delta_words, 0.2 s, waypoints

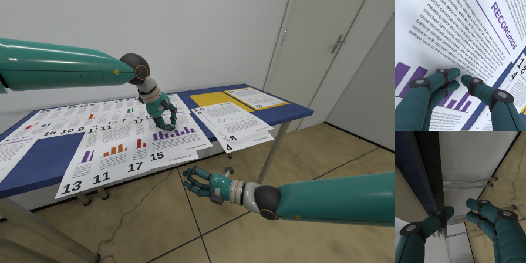R -30 373 267, -85 25 46, 23 97 -11, 18, tips 0 -18 145, 12 17 147, -12 17 147. L -101 274 442, 24 90 36, 48 -43 77, 1, tips 0 10 145, 12 -8 146, -12 -8 146. Base. Head 0 35. Camera 1042, 0 57 82, 100 0 0

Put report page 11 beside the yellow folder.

R left 24 up 3 away 34 tipaway 0 close 1t500500500i500500500m500500500 L down 1 tipaway 0 open 2t500500500i500498501m500498501 B500500500
